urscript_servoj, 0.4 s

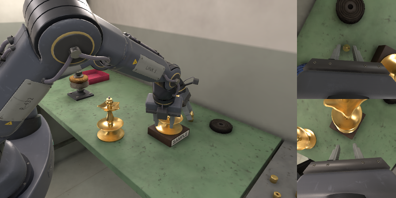R joints 4 38 20 90 -23 44 146, 556 -94 122, 21 31 -93, 84 -55 0, 41. L joints -10 79 -22 29 25 53 131, 772 69 29, 37 -34 -87, -69 -73 0, 38. Torso joints 523. Base. Camera 272 -656 510, 33 84 -43, 94 -35 4
servoj([0.0767, 0.6615, 0.3476, 1.5679, -0.3941, 0.7733, 2.5529]) # right
rq_move(159) # right
servoj([-0.1728, 1.3793, -0.3848, 0.4976, 0.4276, 0.9235, 2.2853]) # left
rq_move(167) # left
set_torso([0.523])
set_base([0.000, 0.000, 0.0000])

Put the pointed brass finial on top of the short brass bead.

servoj([0.0761, 0.6623, 0.3474, 1.5664, -0.3941, 0.7739, 2.5529]) # right
servoj([-0.1651, 1.3963, -0.3807, 0.4971, 0.4295, 0.9053, 2.2772]) # left
set_base([0.000, 0.000, 0.0001])
